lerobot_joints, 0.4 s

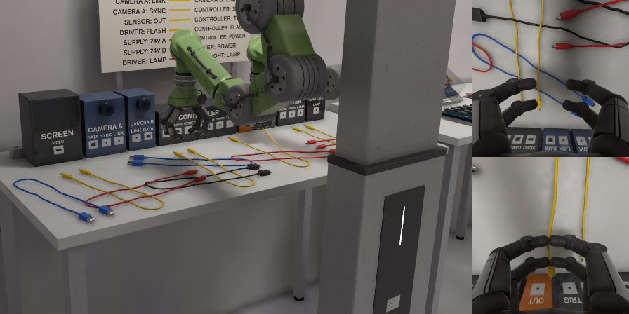R joints -7 -5 65 47 51 -136 -30, 527 -138 42, 0 0 -100, 2 100 0, 0, tips 18 -9 131, 18 5 131, -18 8 130, -18 -9 130. L joints 0 -35 83 67 114 155 25, 427 195 85, 0 0 -100, 0 100 0, 40, tips 18 28 130, 18 -27 130, -18 -27 130, -18 27 130. Torso joints 727. Base. Camera -963 1061 551, 76 -57 -30, -59 -80 2
{"right_j1.pos": -7.4, "right_j2.pos": -5.4, "right_j3.pos": 64.8, "right_j4.pos": 47.3, "right_j5.pos": 51.1, "right_j6.pos": -135.8, "right_j7.pos": -30.4, "right_grip.pos": 0, "right_thumb_x.pos": 18.5, "right_thumb_y.pos": -9.0, "right_thumb_z.pos": 131.3, "right_index_x.pos": 18.4, "right_index_y.pos": 5.0, "right_index_z.pos": 131.3, "right_middle_x.pos": -18.4, "right_middle_y.pos": 8.5, "right_middle_z.pos": 130.0, "right_ring_x.pos": -18.4, "right_ring_y.pos": -8.9, "right_ring_z.pos": 130.0, "left_j1.pos": -0.3, "left_j2.pos": -34.6, "left_j3.pos": 82.8, "left_j4.pos": 67.0, "left_j5.pos": 114.5, "left_j6.pos": 154.5, "left_j7.pos": 24.5, "left_grip.pos": 31, "left_thumb_x.pos": 18.4, "left_thumb_y.pos": 28.2, "left_thumb_z.pos": 130.3, "left_index_x.pos": 18.4, "left_index_y.pos": -27.4, "left_index_z.pos": 130.4, "left_middle_x.pos": -18.4, "left_middle_y.pos": -27.4, "left_middle_z.pos": 130.4, "left_ring_x.pos": -18.4, "left_ring_y.pos": 27.5, "left_ring_z.pos": 130.4, "t1.pos": 726.7, "forward.pos": 0.0, "left.pos": 0.0, "turn_left.pos": 0.0}

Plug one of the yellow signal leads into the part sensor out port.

{"right_j1.pos": -3.9, "right_j2.pos": -1.4, "right_j3.pos": 61.2, "right_j4.pos": 46.1, "right_j5.pos": 49.2, "right_j6.pos": -133.4, "right_j7.pos": -34.0, "right_grip.pos": 0, "right_thumb_x.pos": 18.4, "right_thumb_y.pos": -4.7, "right_thumb_z.pos": 128.8, "right_index_x.pos": 18.4, "right_index_y.pos": -2.0, "right_index_z.pos": 127.9, "right_middle_x.pos": -18.4, "right_middle_y.pos": 4.4, "right_middle_z.pos": 127.8, "right_ring_x.pos": -18.4, "right_ring_y.pos": -4.8, "right_ring_z.pos": 127.8, "left_j1.pos": -0.3, "left_j2.pos": -34.5, "left_j3.pos": 82.7, "left_j4.pos": 67.0, "left_j5.pos": 114.5, "left_j6.pos": 154.5, "left_j7.pos": 24.5, "left_grip.pos": 32, "left_thumb_x.pos": 18.4, "left_thumb_y.pos": 28.4, "left_thumb_z.pos": 130.0, "left_index_x.pos": 18.4, "left_index_y.pos": -27.7, "left_index_z.pos": 130.4, "left_middle_x.pos": -18.4, "left_middle_y.pos": -27.7, "left_middle_z.pos": 130.4, "left_ring_x.pos": -18.4, "left_ring_y.pos": 27.7, "left_ring_z.pos": 130.4, "t1.pos": 726.7, "forward.pos": 0.2, "left.pos": 0.0, "turn_left.pos": 0.0}
